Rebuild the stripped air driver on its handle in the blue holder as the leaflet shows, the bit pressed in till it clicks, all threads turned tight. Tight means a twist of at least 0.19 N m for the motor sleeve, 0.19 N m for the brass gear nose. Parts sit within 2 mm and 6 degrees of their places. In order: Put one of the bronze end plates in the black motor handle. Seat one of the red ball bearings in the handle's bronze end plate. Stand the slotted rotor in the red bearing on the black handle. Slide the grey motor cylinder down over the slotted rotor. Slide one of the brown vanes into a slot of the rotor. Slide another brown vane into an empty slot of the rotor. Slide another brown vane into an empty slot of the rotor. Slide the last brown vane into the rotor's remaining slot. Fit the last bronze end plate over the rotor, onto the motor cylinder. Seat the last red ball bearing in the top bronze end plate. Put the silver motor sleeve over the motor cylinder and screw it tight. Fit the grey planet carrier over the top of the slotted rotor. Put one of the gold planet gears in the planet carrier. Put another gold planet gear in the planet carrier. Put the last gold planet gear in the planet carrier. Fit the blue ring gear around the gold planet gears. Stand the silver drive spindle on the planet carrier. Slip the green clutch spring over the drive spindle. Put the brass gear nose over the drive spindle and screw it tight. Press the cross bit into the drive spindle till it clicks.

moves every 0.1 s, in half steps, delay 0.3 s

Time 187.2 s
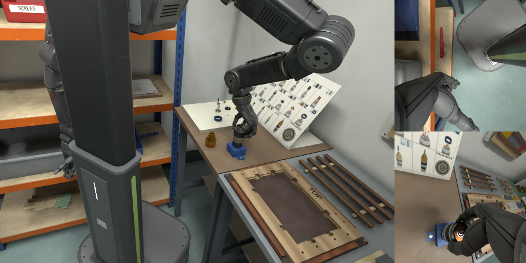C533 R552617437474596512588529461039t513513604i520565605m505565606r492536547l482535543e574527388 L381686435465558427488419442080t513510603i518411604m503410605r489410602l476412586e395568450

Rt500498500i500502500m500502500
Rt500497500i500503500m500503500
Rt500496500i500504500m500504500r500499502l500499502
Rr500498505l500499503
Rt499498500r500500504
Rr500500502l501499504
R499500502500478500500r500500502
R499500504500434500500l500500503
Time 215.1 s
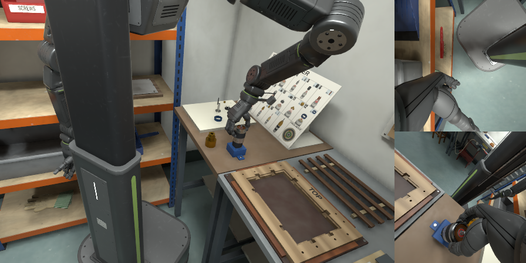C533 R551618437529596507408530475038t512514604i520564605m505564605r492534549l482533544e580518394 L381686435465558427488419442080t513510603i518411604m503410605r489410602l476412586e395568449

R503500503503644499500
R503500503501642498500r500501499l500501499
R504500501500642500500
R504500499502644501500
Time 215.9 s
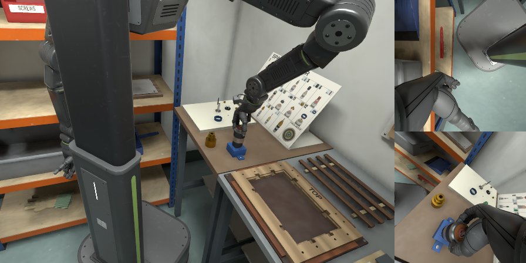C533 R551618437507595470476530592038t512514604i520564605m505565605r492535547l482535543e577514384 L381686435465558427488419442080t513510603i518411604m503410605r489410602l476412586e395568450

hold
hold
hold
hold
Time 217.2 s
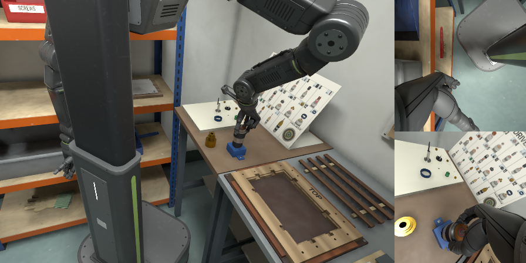C533 R552618437479596481571529565036t513515604i520564605m505565605r491536548l481535543e575519383 L381686435465558427488419442080t513510603i518411604m503410605r489410602l476412586e395568450

R499500497500544500500
R499500497498544499500
R499500497497544501500
R499500496497542501500
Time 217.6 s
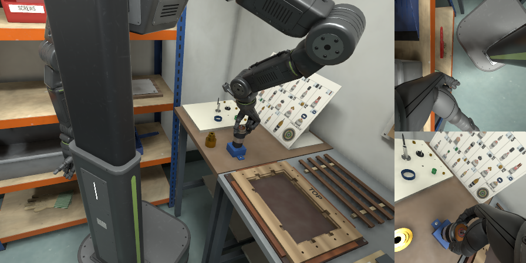C533 R552618437475596486583529548036t511515604i520564605m506565605r491536547l481535542e574521383 L381686435465558427488419442080t513510603i518411604m503410605r489410602l476412586e395568450

R499500496499544502500t509530491m498482494
R499500496499544502500
R499500496497544501500
R499500496497544501500t511530490i497485496
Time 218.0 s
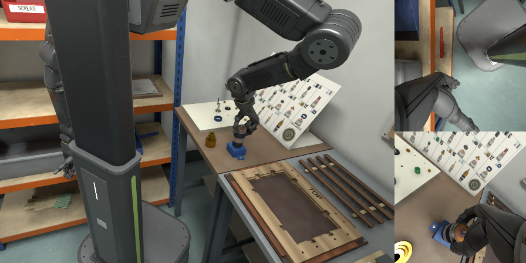C533 R552618437472596493593529524036t509515604i521563605m507565605r491536547l481535542e573523383 L381686435465558427488419442080t513510603i518411604m503410605r489410602l476412586e395568450

R499500496497544501500
R499500496497544501500t513530490
R499500496497544501500
R497498495497532501500t518530490
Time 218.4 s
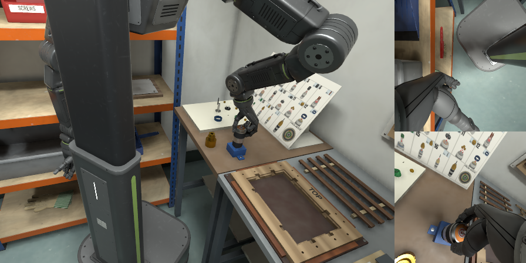C533 R552618437471596500596529501036t507515604i521563605m506565605r491536547l481535542e572526383 L381686435465558427488419442080t513510603i518411604m503410605r489410602l476412586e395568450

hold
R497500501499508502500
Rt518530490i496484496m499484495
hold
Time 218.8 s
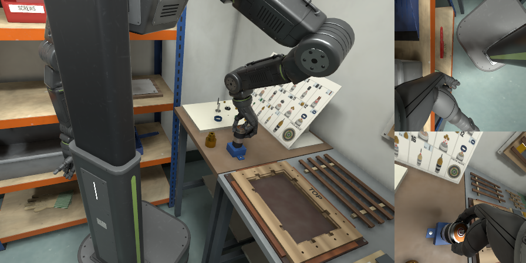C533 R552618436472596506594528481034t506516604i521563605m505563605r491536547l481535542e571528384 L381686435465558427488419442080t513510603i518411604m503410605r489410602l476412586e395568450

Rt519530489
Rt511516497i498492498m499492498
Rt499500500i501500500m500499500
Rt500499500i500501500m500501500
Rt501498500i500501500m500502500
Rt502499500i500502500m500502500
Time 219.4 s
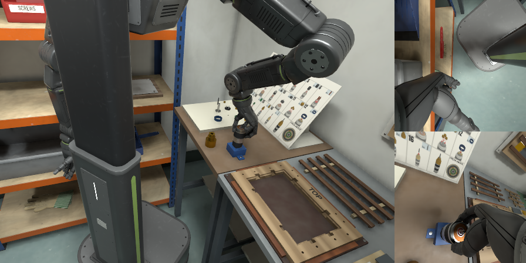C533 R552618436472596507594528480035t507516604i521563605m505563605r491536547l481535542e571528384 L381686435465558427488419442080t513510603i518411604m503410605r489410602l476412586e395568450

Rt501498500i500502500m500503500
Rt503491500i499509500m500509500r500499503l501499503
Rt505489500i499511500m500511500l500499502
Rt505493500i499507500m500507500r500499506l501498505
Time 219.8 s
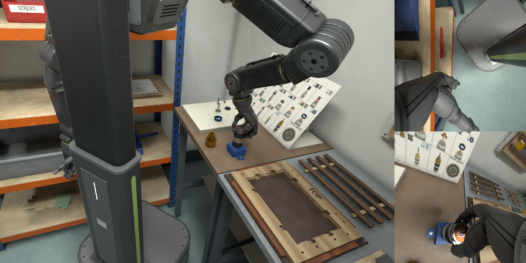C533 R552618437472596507593529478040t506513604i522565605m505566605r491536547l481535542e571528384 L381686435465558427488419442080t513510603i518411604m503410605r489410602l476412586e395568450

Ri499501500m500501500r500499504l500499502
Rr500500503l501498503
Rr500500502l501499502
R500498500500492500500t501500501
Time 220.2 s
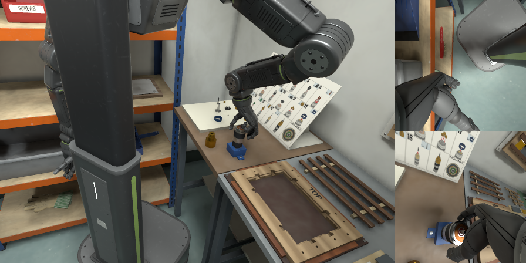C533 R552618437471596507593529478059t511504604i521575605m505576605r491535550l481534545e571528384 L381686435465558427488419442080t513510603i518411604m503410605r489410602l476412586e395568450

R499494502500476500500r500500502l500500501
R499490502500464500500l500500501
R499488504500456500500
R499486502500454500500
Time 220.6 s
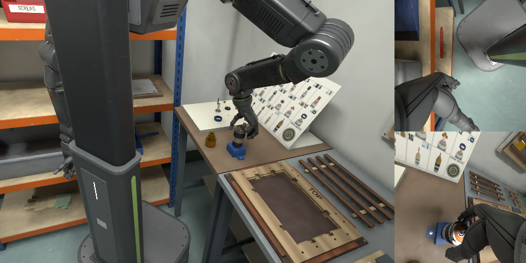C533 R552618437471596506594529480058t512503604i520574605m505575605r491534554l482532549e571528384 L381686435465558427488419442080t513510603i518411604m503410605r489410602l476412586e395568450

R499484502500454500500
R499480502500454500500
R499478504500454500500
R499478504500454500500
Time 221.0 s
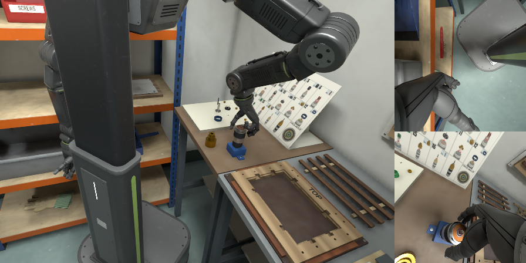C533 R552616437471596499596529501058t513504605i520574605m505575605r491534555l482532549e572525383 L381686435465558427488419442080t513510603i518411604m503410605r489410602l476412586e395568450

R497476503500454500500
R497474501500454500500
R497472501500452500500
R497472501500454500500
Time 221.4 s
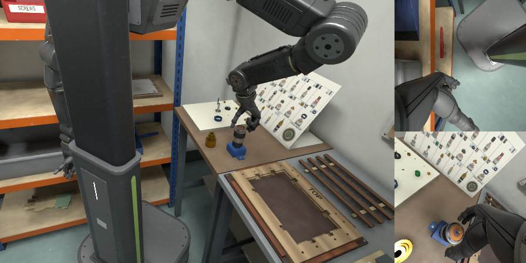C533 R552613437472596491591529530058t513504605i520574605m505575605r491534555l482532549e574520382 L381686435465558427488419442080t513510603i518411604m503410605r489410602l476412586e395568450

R497472501500454500500
R497476503500462500500
R499484502
hold
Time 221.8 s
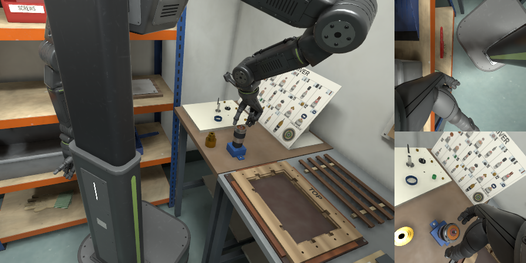C533 R552608437476596483579529553058t513504605i520574605m505575605r491534555l482532549e576514381 L381686435465558427488419442080t513510603i518411604m503410605r489410602l476412586e395568450

hold
hold
hold
hold
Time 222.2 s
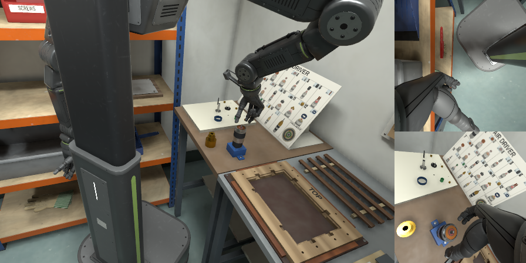C533 R552606437479596480571529564058t513504605i520574605m505575605r491534555l482532549e576510381 L381686435465558427488419442080t513510603i518411604m503410605r489410602l476412586e395568450

hold
R499500502
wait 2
Ri500501500m500499500
Rt500497500i498505501m499490498
Rt500492500i496510500m499472484
Rt500488499i494512499m499466469
Rt500489498i495509498m500475466
Ri498505499m501490477
Ri498501499m501497490
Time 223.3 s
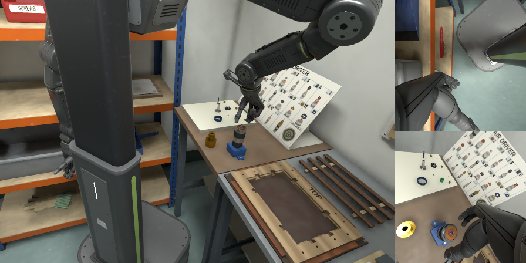C533 R552606437479596480572529563058t513502605i519578606m505568604r491534555l482532549e576510381 L381686435465558427488419442080t513510603i518411604m503410605r489410602l476412586e395568450

Ri499500500m501499495
Rm500500496
hold
R498496506500496500500t500508501i500491500
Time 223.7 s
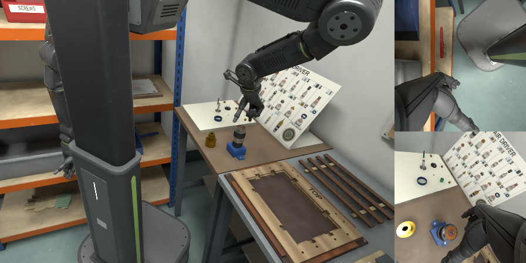C533 R552606437479596480572529563060t513490603i514589604m505537567r491534555l482532549e576510381 L381686435465558427488419442080t513510603i518411604m503410605r489410602l476412586e395568450

R498486520503492499500t500512497i500488497
R497478543506486495500t500515491i500489494
R497480568509482492500t500513487i500490487
R498488592509478490500t500510490i500490490
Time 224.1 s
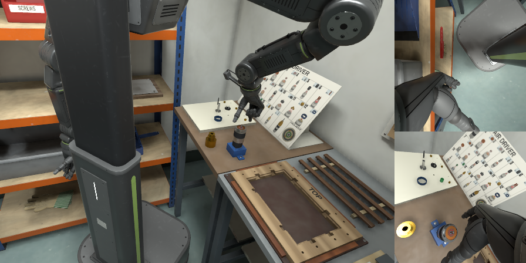C533 R552606437479596480571529564058t513491603i513586605m505537563r491534555l482532549e576510381 L381686435465558427488419442080t513510603i518411604m503410605r489410602l476412586e395568450

R498500613512474489500t500502499i500499500
R498508625512472489500t500507499i501494500m500500498r500500499l500501499e494584553
R496516633513472492500t500502499i500498498m500500499r500499500l500501501
R497520635513472492500t500502497i500499496
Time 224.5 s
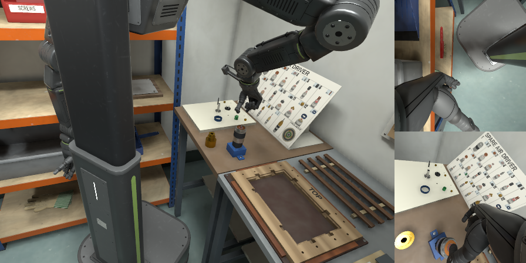C533 R552603447484597482566524571031t513509592i513569593m505537563r491534555l482532549e576514383 L381686435465558427488419442080t513510603i518411604m503410605r489410602l476412586e395568450

R497526635515474492500t500500498i500500498m500500501r500500501
R498532633513476492500
R498538632513478493500
R497544629513480493500i500499500
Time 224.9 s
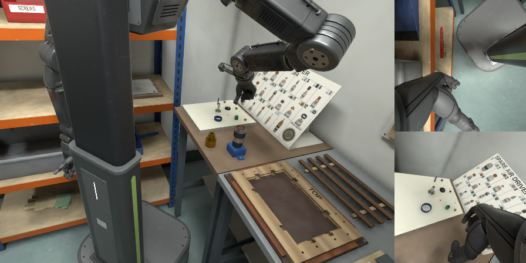C533 R552605468491599487554516583026t513513591i513566592m505537562r491534555l482533550e575529393 L381686435465558427488419442080t513510603i518411604m503410605r489410602l476412586e395568450

R498550625512482495500
R498558619510484495500
R498564611509486497500e462542595
R498568598509488497500
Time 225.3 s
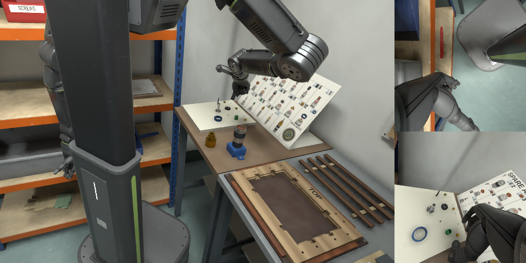C533 R552610488496600492544509589025t513513590i513566591m505537562r491534556l482533550e571541407 L381686435465558427488419442080t513510603i518411604m503410605r489410602l476412586e395568450

R499570577507492498500
R500566552505494497500
R499558529505496497500
R500544513
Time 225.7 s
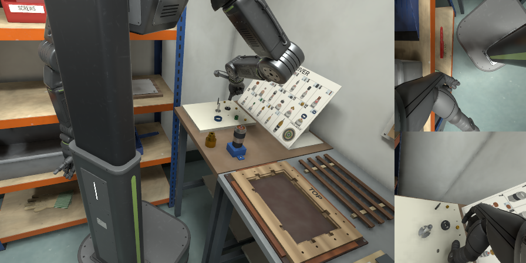C533 R552622511498600497535503594025t513513590i513565591m505537562r491534556l482533550e564549423 L381686435465558427488419442080t513510603i518411604m503410605r489410602l476412586e395568450

R499528504503498499500
hold
hold
hold
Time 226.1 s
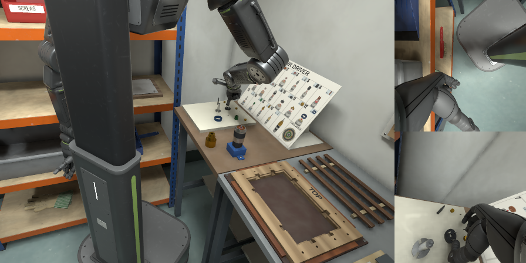C533 R552632518500600499532501595025t513513590i513565591m505537562r491534556l482533550e558553431 L381686435465558427488419442080t513510603i518411604m503410605r489410602l476412586e395568450

hold
hold
R501498498
R501498496
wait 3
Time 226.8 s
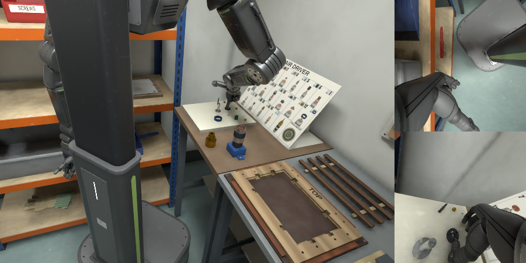C533 R552634518500600500531500595025t513513590i513565591m505537562r491534556l482533550e557554431 L381686435465558427488419442080t513510603i518411604m503410605r489410602l476412586e395568450

R499508497500502500500
R497516497
R497524497500504500500
R497524497
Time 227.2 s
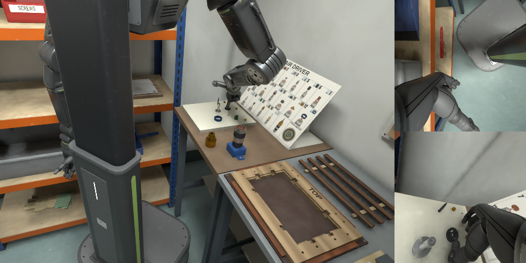C533 R552634518500600500531500595025t513513590i513565591m505537562r491534556l482533550e557553431 L381686435465558427488419442080t513510603i518411604m503410605r489410602l476412586e395568450

R499522497
R501516498
hold
hold
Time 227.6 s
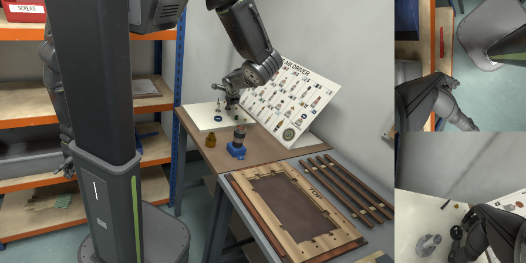C533 R552638518500600500533501594025t513513590i513565591m505537562r491534556l482533550e555555432 L381686435465558427488419442080t513510603i518411604m503410605r489410602l476412586e395568450

hold
Rt500501500i500497500
Rt501504500i501495500
hold
R498500499i501495500
Ri500495500
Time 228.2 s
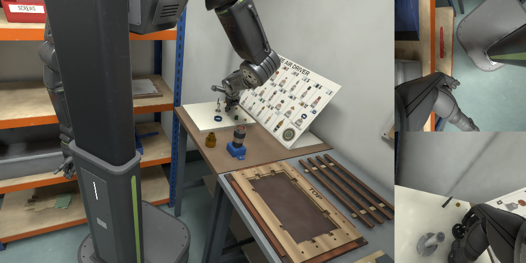C533 R552639518500600500533500594025t513514590i513565591m505537562r491534556l482533550e554556432 L381686435465558427488419442080t513510603i518411604m503410605r489410602l476412586e395568450

Rt500502500
Rt500503500i500496500
Rt500504500i500496500
Rt500501500i500499500
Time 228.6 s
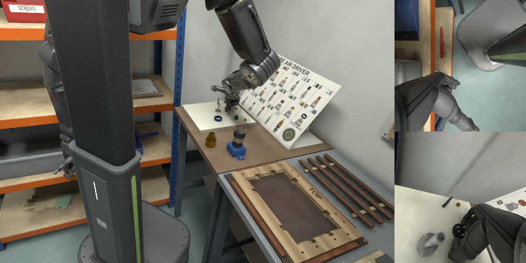C533 R552639518500600500533500594017t514517590i514558591m505537562r491534556l482533550e554556432 L381686435465558427488419442080t513510603i518411604m503410605r489410602l476412586e395568450

Rt500502499i500498499m500500499r500500499l501500499
Rt501505499i501495498m500500497r500500497l501500498
Rt501506498i501494497
R501498498t500506498i501492497m500500497l500500498
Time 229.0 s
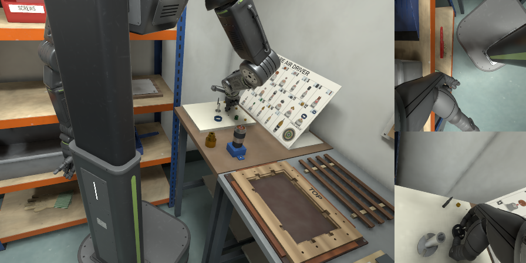C533 R552639518500600500533500594014t514519590i514556591m505537562r491534556l482533550e554556432 L381686435465558427488419442080t513510603i518411604m503410605r489410602l476412586e395568450

R499488497t500506498m500500497r500500498l500500498
R499476497500496500500r500500498
R500460494502484501500m500500497r500500498l501500498
R500446487501470503500
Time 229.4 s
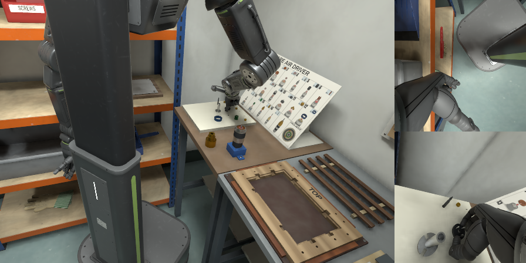C533 R552639518500600500533500594013t515520590i514556591m505537559r491534553l482533548e554556432 L381686435465558427488419442080t513510603i518411604m503410605r489410602l476412586e395568450

R500440475501460503500m500500498r500500498l500500498
R499440464501454504500m500500498r500500498e570432476
R500446454501452504500
R500450448499452504500m500501498r500501498l500501498
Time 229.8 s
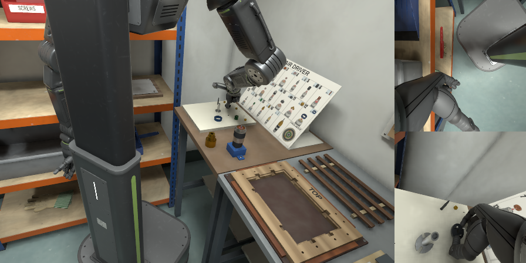C533 R552634517500600500526500597013t515521591i514555591m505537556r492534551l483533546e558553430 L381686435465558427488419442080t513510603i518411604m503410605r489410602l476412586e395568450

R499454443499452504500
R498456441498452506500
R498460439498450506500
R497464436498450506500
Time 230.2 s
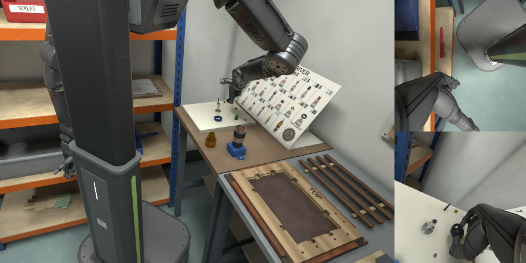C533 R552624510498600500499500600013t515521591i514555591m505537554r492534549l482534544e570542425 L381686435465558427488419442080t513510603i518411604m503410605r489410602l476412586e395568450

R500468435496452505500t499506497r500501499l500501500
R502470434497454503500e528434490
R503470432497454503500
R496470432497452503500
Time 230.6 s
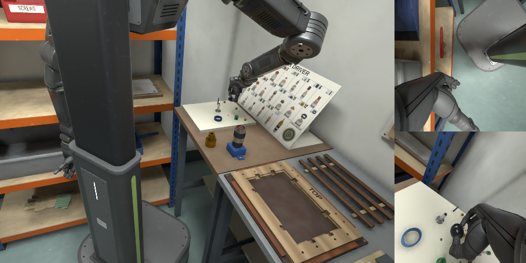C533 R551618500496600499471500596013t515521591i514555591m505538553r492534548l482534543e578528424 L381686435465558427488419442080t513510603i518411604m503410605r489410602l476412586e395568450

R495472431498450506500
R495474431498450506500
R496476432496450505500
R496478432497452503500
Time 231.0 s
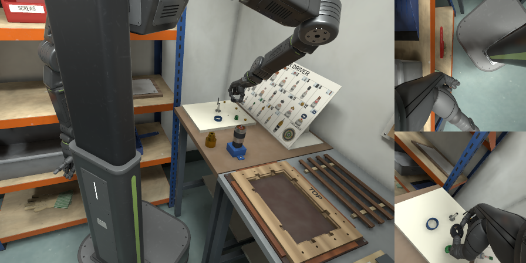C533 R552613489496600496446501584013t514521591i514555591m505538553r492535547l482535543e582519419 L381686435465558427488419442080t513510603i518411604m503410605r489410602l476412586e395568449

R498482432497452503500
R499484430497452503500
R497484430495450503500
R497484430495450503500
